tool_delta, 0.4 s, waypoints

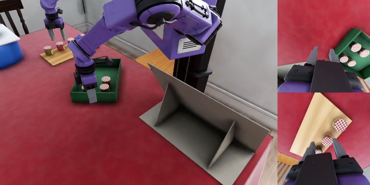R -490 547 1137, 1 100 0, -100 1 1, 60. L -187 528 588, 0 100 0, -35 0 94, 40. Base. Camera 649, 0 66 75, 100 0 0

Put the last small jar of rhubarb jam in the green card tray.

R483513500499500500500 L500500500 B500500500
